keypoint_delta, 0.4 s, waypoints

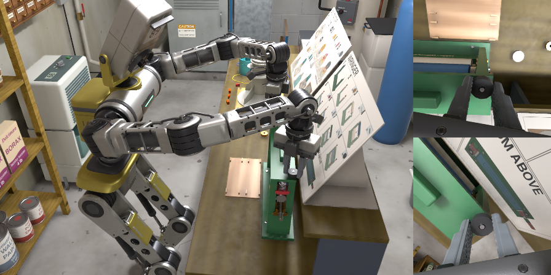R 214 692 831, -1 100 -2, 83 0 -55, 28. L 207 692 1155, 0 100 0, 32 0 95, 27. Base. Camera 949, -2 57 82, 100 3 0

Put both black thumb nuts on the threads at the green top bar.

R501501498519500514479500490 L500501500517500485483500518 B500500500
